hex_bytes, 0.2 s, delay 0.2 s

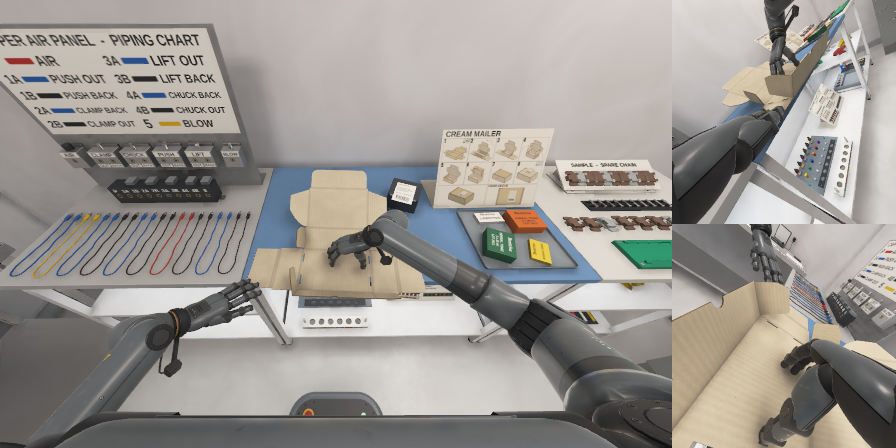R 38 637 392, -2 100 -2, -98 -2 19, 84, tips 17 -4 124, 28 96 125, 6 97 124, -17 97 121. L -293 652 221, 12 98 13, -65 18 -74, 28, tips 58 -103 74, 33 -142 96, 6 -153 101, -22 -144 97. Base. Head 0 49. Camera 1515, 0 75 66, 100 0 0

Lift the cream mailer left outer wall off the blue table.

800800800800800800212800800800800800800800800800800800800800800800800800800B4E800800800800800800800800800800800800800800800800800
